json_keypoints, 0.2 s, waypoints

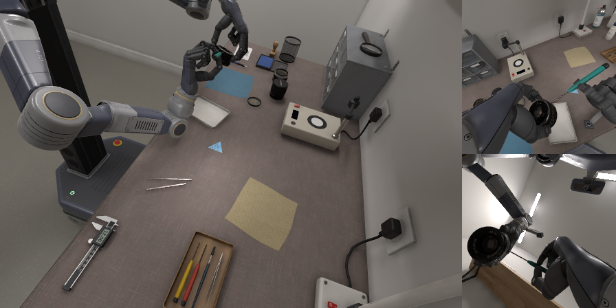R 512 12 264, 72 50 48, -64 23 73, 0, tips 18 35 107, 19 54 108, 7 45 64, -10 43 57, -22 42 52. L 496 107 220, -23 -36 -91, -97 0 25, 55, tips 16 -13 124, 23 -83 125, 6 -83 125, -10 -43 55, -22 -42 51. Camera 685 -605 596, -8 65 -75, 94 30 16
{"right": {"points": [425.0, -47.4, 207.1, 518.1, 10.2, 257.2, 505.2, 14.7, 271.8], "thumb": [18.2, 35.3, 106.9], "index": [18.8, 53.7, 108.4], "middle": [6.6, 44.6, 63.8], "ring": [-9.7, 43.0, 57.2], "little": [-22.1, 41.9, 51.8]}, "left": {"points": [523.2, 149.9, 328.2, 459.3, 107.1, 228.7, 531.9, 106.9, 210.3], "thumb": [15.8, -13.3, 124.5], "index": [23.1, -82.9, 125.2], "middle": [5.7, -83.5, 124.8], "ring": [-10.0, -43.3, 55.4], "little": [-21.9, -41.8, 50.7]}}

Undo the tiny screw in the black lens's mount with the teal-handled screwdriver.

{"right": {"points": [424.1, -49.5, 209.1, 518.1, 7.3, 258.3, 505.5, 12.0, 273.1], "thumb": [19.2, 39.4, 105.2], "index": [19.8, 48.2, 104.9], "middle": [6.5, 44.7, 63.6], "ring": [-9.8, 43.0, 57.2], "little": [-21.8, 41.9, 51.9]}, "left": {"points": [523.1, 149.7, 328.7, 466.5, 107.0, 227.4, 524.4, 106.9, 212.8], "thumb": [19.1, -55.3, 111.5], "index": [21.0, -61.5, 122.0], "middle": [6.4, -62.8, 119.8], "ring": [-10.2, -43.6, 55.2], "little": [-21.5, -41.8, 50.7]}}
